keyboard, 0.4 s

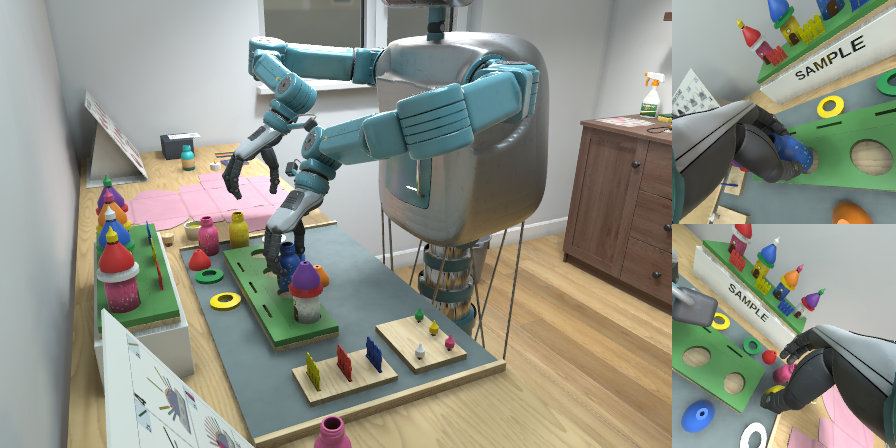R -177 351 1068, 0 100 -1, -92 -1 -39, 62, tips 15 8 125, 21 85 125, 4 85 125. L -94 427 868, 0 100 -1, 58 0 82, 37, tips 15 -20 124, 21 -71 126, 4 -72 125. Base. Camera 520, 0 37 93, 100 1 0

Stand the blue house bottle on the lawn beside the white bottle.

L> a1 f3 i1 j1 x15
